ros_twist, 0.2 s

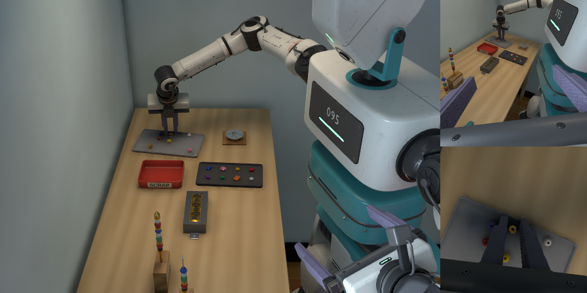R 330 -683 843, -9 -36 -93, -96 26 0, 20. L 279 258 1180, -6 -95 -32, -96 -4 29, 128. Base. Camera 677 799 1780, -28 -79 -55, -94 34 -1

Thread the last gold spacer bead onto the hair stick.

right_twist: {linear: {x: 0.001, y: -0.001, z: -0.007}, angular: {x: 0.00, y: 0.00, z: 0.00}}
right_gripper: {position: 0.007}
left_twist: {linear: {x: 0.000, y: 0.000, z: 0.000}, angular: {x: 0.00, y: 0.00, z: 0.00}}
left_gripper: {position: 0.128}
cmd_vel: {linear: {x: 0.000, y: 0.000}, angular: {z: 0.00}}
